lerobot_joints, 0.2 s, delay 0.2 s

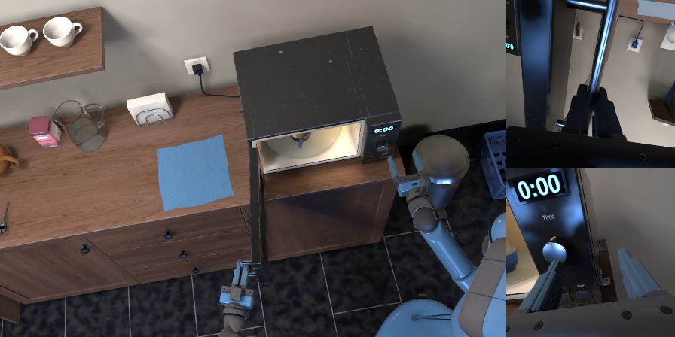R joints 12 -16 141 -45 -45 -145, 459 -410 999, 74 -67 0, -67 -74 1, 71. L joints 19 30 87 87 -82 -63, 669 184 1025, 46 -89 1, 89 46 0, 12. Torso joints 543. Camera 230 422 2613, 34 -29 -89, -80 -59 -11
{"right_j1.pos": 11.9, "right_j2.pos": -15.9, "right_j3.pos": 140.9, "right_j4.pos": -45.2, "right_j5.pos": -45.1, "right_j6.pos": -145.0, "right_grip.pos": 76, "left_j1.pos": 18.9, "left_j2.pos": 30.2, "left_j3.pos": 86.9, "left_j4.pos": 86.5, "left_j5.pos": -82.1, "left_j6.pos": -62.7, "left_grip.pos": 12, "t1.pos": 542.7}

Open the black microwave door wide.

{"right_j1.pos": -1.4, "right_j2.pos": -9.9, "right_j3.pos": 136.1, "right_j4.pos": -55.6, "right_j5.pos": -55.8, "right_j6.pos": -138.4, "right_grip.pos": 97, "left_j1.pos": 22.3, "left_j2.pos": 29.3, "left_j3.pos": 88.1, "left_j4.pos": 88.1, "left_j5.pos": -84.5, "left_j6.pos": -62.6, "left_grip.pos": 38, "t1.pos": 542.7}
